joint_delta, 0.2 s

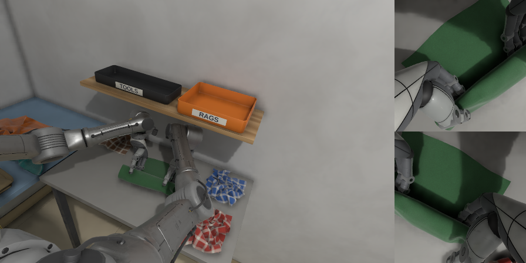R joints 55 13 -37 57 60 -107 43, 624 -78 41, -84 11 -54, 54 4 -84, 57, tips 11 8 135, 25 85 137, 7 77 136, -11 83 134. L joints 54 13 -36 58 59 -108 43, 616 77 37, -84 -10 -53, -53 3 85, 17, tips 15 -31 135, 25 -64 136, 7 -63 136, -12 -57 131. Torso joints 761. Base. Camera 62 -352 752, 78 25 -57, 38 -91 13

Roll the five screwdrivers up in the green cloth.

R502500497491495513492536t499490498i499526496m499530498r500521497 L507497498483501505492485t501496499i500503499m500501500r500500499 T499 B500500500
